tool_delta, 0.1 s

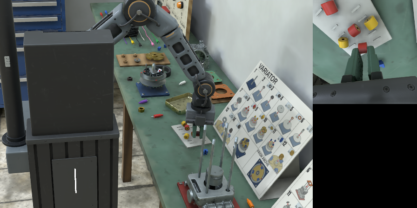R 194 898 1368, -1 100 0, 100 1 -6, 13. Base. Camera 946, 3 50 87, 100 -6 0

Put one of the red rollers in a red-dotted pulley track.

R521490464500500497488 B500500500
